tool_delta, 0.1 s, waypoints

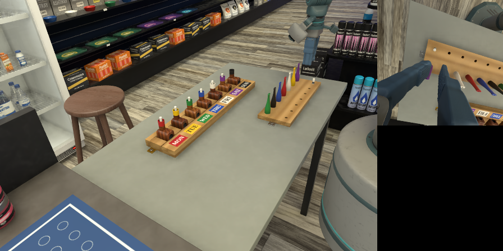R 448 439 1082, -2 100 -1, -60 -1 -80, 21. Base. Camera 559, -4 55 84, 100 8 0

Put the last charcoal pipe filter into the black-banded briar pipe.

R522481531496501500500 B501500500
